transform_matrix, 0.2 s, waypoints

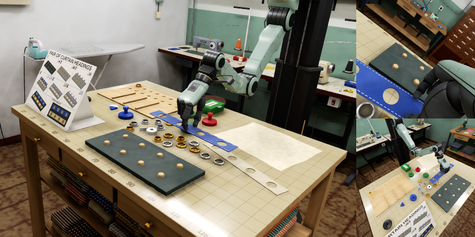R 735 283 116, -1 0 -100, 95 30 -1, 19, tips 19 33 149, 21 88 150, 8 54 76, -14 52 68. Base. Camera 1356 1239 595, -47 -80 -37, -87 48 7
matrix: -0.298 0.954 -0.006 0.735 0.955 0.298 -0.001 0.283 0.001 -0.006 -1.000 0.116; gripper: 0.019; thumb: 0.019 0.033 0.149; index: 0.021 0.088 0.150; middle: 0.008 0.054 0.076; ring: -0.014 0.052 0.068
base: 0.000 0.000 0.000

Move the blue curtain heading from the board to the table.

matrix: -0.294 0.956 -0.002 0.732 0.956 0.294 -0.008 0.336 -0.007 -0.004 -1.000 0.116; gripper: 0.003; thumb: 0.022 0.059 0.141; index: 0.024 0.063 0.144
